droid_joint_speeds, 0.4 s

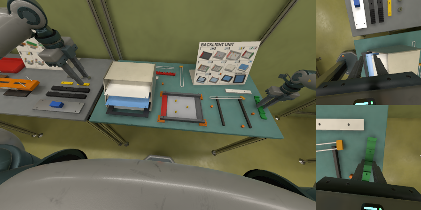R joints 87 66 -115 65 -79 65 4, 579 -668 19, -1 0 -100, -13 -99 0, 30. L joints 76 71 -58 120 95 -108 -41, 477 418 267, 0 0 -100, 100 0 0, 40. Torso joints 776. Base. Head 6 57. Camera 124 6 637, 54 5 -84, 10 -100 0

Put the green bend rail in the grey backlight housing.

[0.33, 0.15, 0.05, 0.46, -0.18, 0.30, 0.31, 0.83, 0.00, 0.00, 0.00, 0.00, 0.00, 0.00, 0.00, 0.69, 0.000, 0.000, 0.000, 0.000, 0.00, 0.00]
